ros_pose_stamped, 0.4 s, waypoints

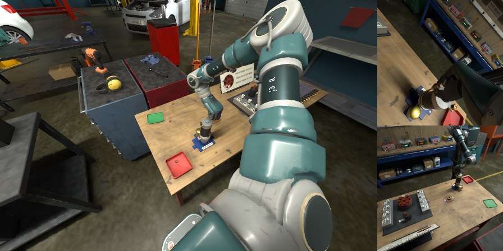R 398 -441 1060, -1 -1 -100, -98 -21 2, 3, tips 15 32 125, 16 58 126, 6 44 74, -10 40 66, -21 39 60. Base. Head -38 50. Camera 114 -53 1550, 50 -39 -77, -62 -79 0
pose: {position: {x: 0.3977, y: -0.4411, z: 1.0603}, orientation: {x: 0.779, y: -0.627, z: -0.004, w: 0.007}}
gripper: {position: 0.0032}
thumb: {thumb_x: 0.0151, thumb_y: 0.0324, thumb_z: 0.1248}
index: {index_x: 0.0160, index_y: 0.0575, index_z: 0.1261}
middle: {middle_x: 0.0061, middle_y: 0.0437, middle_z: 0.0739}
ring: {ring_x: -0.0098, ring_y: 0.0403, ring_z: 0.0663}
little: {little_x: -0.0215, little_y: 0.0387, little_z: 0.0597}
base: {forward: 0.0000, left: 0.0000, turn_left: 0.000}
head: {pan: -0.664, tilt: 0.874}

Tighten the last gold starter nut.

pose: {position: {x: 0.3981, y: -0.4414, z: 1.0600}, orientation: {x: 0.719, y: -0.695, z: -0.005, w: 0.007}}
gripper: {position: 0.0000}
thumb: {thumb_x: 0.0161, thumb_y: 0.0476, thumb_z: 0.1197}
index: {index_x: 0.0180, index_y: 0.0443, index_z: 0.1208}
middle: {middle_x: 0.0061, middle_y: 0.0438, middle_z: 0.0693}
ring: {ring_x: -0.0098, ring_y: 0.0403, ring_z: 0.0616}
little: {little_x: -0.0202, little_y: 0.0401, little_z: 0.0550}
head: {pan: -0.661, tilt: 0.873}
